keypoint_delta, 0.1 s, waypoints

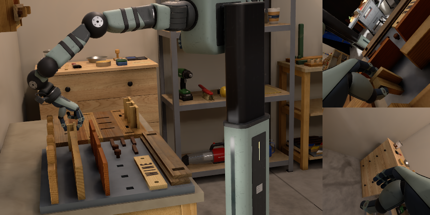R 119 265 2471, -1 100 0, -85 -1 53, 50, tips 13 8 105, 18 71 106, 3 71 105, -10 72 102. L -336 435 1606, 0 100 0, -97 0 -23, 26, tips 13 -20 104, 20 -59 105, 5 -60 105, -8 -34 53. Base. Camera 540, -1 23 97, 100 5 0

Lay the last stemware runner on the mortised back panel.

R502500501497501499497500499t500500500i500500500m500499500 L500468500514500503487500496t501489498i499507499m500505499r500500497 B500500500
